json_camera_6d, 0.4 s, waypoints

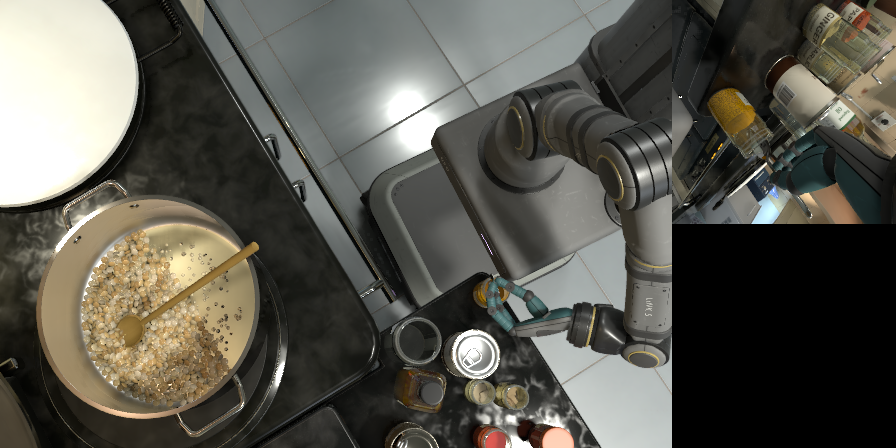R 244 94 1090, -61 -74 29, -75 65 12, 0, tips 12 34 104, 17 45 105, 3 45 105. Camera 1209, 0 -18 -98
{"arm": {"position": [0.244, 0.094, 1.090], "rotation": [0.276, 0.141, 0.951, -0.747, 0.654, 0.120], "gripper": 0.000, "thumb": [0.012, 0.034, 0.104], "index": [0.017, 0.045, 0.105], "middle": [0.003, 0.045, 0.105]}}

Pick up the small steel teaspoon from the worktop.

{"arm": {"position": [0.243, 0.096, 1.107], "rotation": [0.299, 0.155, 0.941, -0.750, 0.648, 0.131], "gripper": 0.000, "thumb": [0.012, 0.043, 0.101], "index": [0.017, 0.039, 0.102], "middle": [0.004, 0.042, 0.103]}}
